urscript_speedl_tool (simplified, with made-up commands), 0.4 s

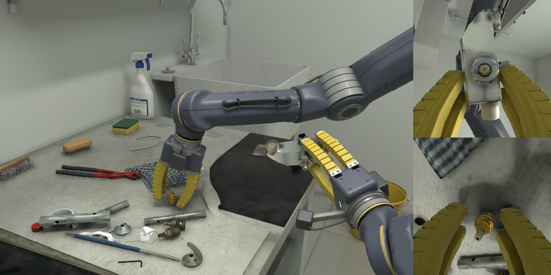R -84 474 814, -26 96 8, 94 27 -21, 38. L 205 278 651, -27 -22 94, -35 -89 -31, 38. Camera 493, 0 36 93, 100 -1 0

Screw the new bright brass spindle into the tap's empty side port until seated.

right: speedl(in_tool([0.000, 0.000, -0.002, -0.08, -0.01, 0.00]), a=5)
right: rq_move(169)
left: speedl(in_tool([0.000, 0.000, 0.000, 0.00, 0.00, 0.00]), a=5)
left: rq_move(190)
